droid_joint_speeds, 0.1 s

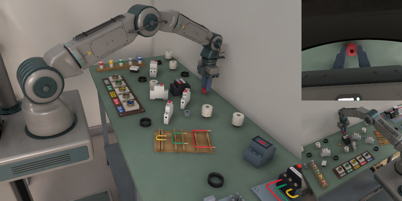R joints -13 65 -4 52 4 63 9, 737 133 828, 0 0 -100, 1 -100 0, 25. Torso joints 501. Base. Camera 136 -729 1378, 30 80 -52, 94 -35 0

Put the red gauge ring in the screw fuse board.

[-0.03, -0.35, -0.01, 0.08, -0.02, 0.28, 0.03, 1.00, 0.000, 0.000, 0.000, 0.00]
